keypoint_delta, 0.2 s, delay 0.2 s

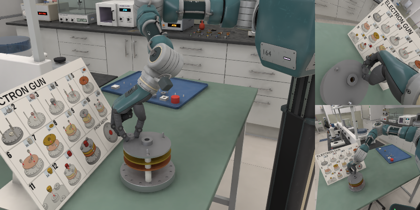R -81 405 710, 1 100 -1, -99 0 -16, 13, tips 15 28 124, 28 54 125, 7 58 125, -10 43 56, -22 41 51. Base. Camera 523, 0 41 91, 100 1 0

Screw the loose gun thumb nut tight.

R502502498488500493512501509t506531488i492485493m499486493r500499500l501500501 B500500500
